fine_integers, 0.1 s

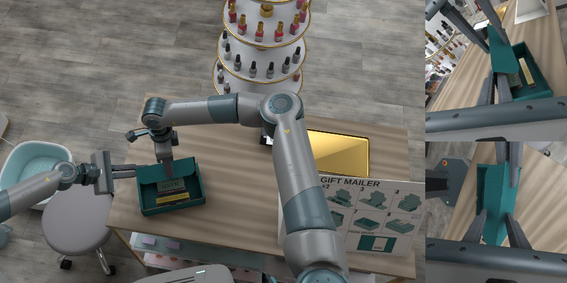R 580 10 173, -17 1 -99, 99 -4 -17, 44. L 596 92 148, 12 -85 -51, -96 3 -28, 7. Base. Camera 34 -37 1339, 46 -8 -88, -20 -98 -1
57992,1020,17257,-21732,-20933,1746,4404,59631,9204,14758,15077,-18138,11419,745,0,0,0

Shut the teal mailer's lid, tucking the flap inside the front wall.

57688,978,17082,-21605,-20834,1861,4369,59540,9113,14806,15027,-18127,11410,0,-1,3,-3
